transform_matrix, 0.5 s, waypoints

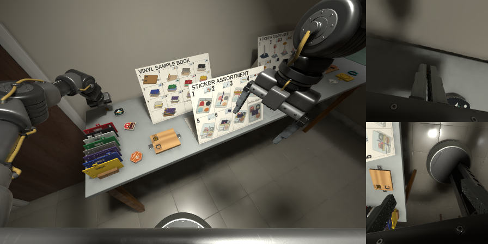R 357 -190 341, -3 15 -99, -75 -65 -8, 110. L 744 475 33, 43 19 -88, 41 -91 0, 5. Base. Head 0 50. Camera 127 0 617, 64 0 -77, 0 -100 0
right matrix: 0.659 -0.751 -0.027 0.357 -0.740 -0.655 0.153 -0.190 -0.132 -0.081 -0.988 0.341; gripper: 0.110
left matrix: 0.807 0.408 0.427 0.744 0.359 -0.913 0.193 0.475 0.468 -0.003 -0.884 0.033; gripper: 0.005
base: 0.000 0.000 0.000
head: 0.002 0.872

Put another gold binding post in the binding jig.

right matrix: 0.659 -0.751 -0.027 0.357 -0.740 -0.655 0.153 -0.190 -0.133 -0.081 -0.988 0.341
left matrix: 0.862 0.294 0.412 0.726 0.257 -0.956 0.142 0.451 0.436 -0.017 -0.900 0.076; gripper: 0.000
base: 0.000 0.000 0.001
